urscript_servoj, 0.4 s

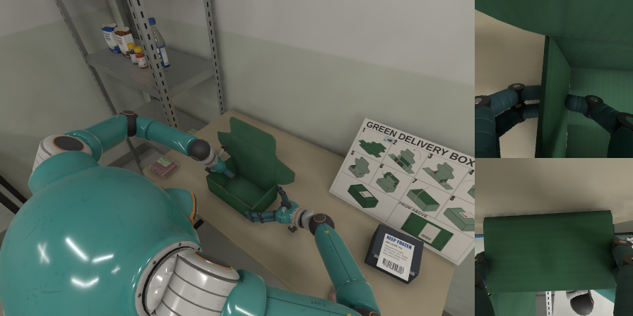R joints 40 56 -51 96 -44 41 -1, 423 -82 828, 7 94 -34, -100 7 0, 126, tips 0 -85 139, 12 71 147, -12 73 145. L joints 66 49 -71 118 -141 83 -9, 463 128 814, 44 2 -90, -3 -100 -4, 20, tips 0 21 129, 12 -16 129, -12 -16 129. Torso joints 469. Base. Camera -14 -390 1573, 53 49 -70, 63 -78 -7
servoj([0.6896, 0.9859, -0.8943, 1.6718, -0.7691, 0.7128, -0.0210]) # right
rq_move(0) # right
set_thumb([0.000, -0.085, 0.139]) # right
set_index([0.012, 0.071, 0.147]) # right
set_middle([-0.012, 0.073, 0.145]) # right
servoj([1.1506, 0.8571, -1.2309, 2.0509, -2.4528, 1.4533, -0.1530]) # left
rq_move(214) # left
set_thumb([0.000, 0.021, 0.129]) # left
set_index([0.012, -0.016, 0.129]) # left
set_middle([-0.012, -0.016, 0.129]) # left
set_torso([0.469])
set_base([0.000, 0.000, 0.0000])

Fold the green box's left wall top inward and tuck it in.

servoj([0.6889, 0.9865, -0.8934, 1.6709, -0.7689, 0.7159, -0.0232]) # right
rq_move(2) # right
set_thumb([0.000, -0.061, 0.148]) # right
set_index([0.012, 0.046, 0.153]) # right
set_middle([-0.012, 0.061, 0.149]) # right
servoj([1.1400, 0.8883, -1.2145, 2.0538, -2.4289, 1.4004, -0.1828]) # left
rq_move(255) # left
set_thumb([0.000, 0.008, 0.123]) # left
set_index([0.012, -0.009, 0.127]) # left
set_middle([-0.012, -0.008, 0.127]) # left
set_base([0.000, 0.000, -0.0002])
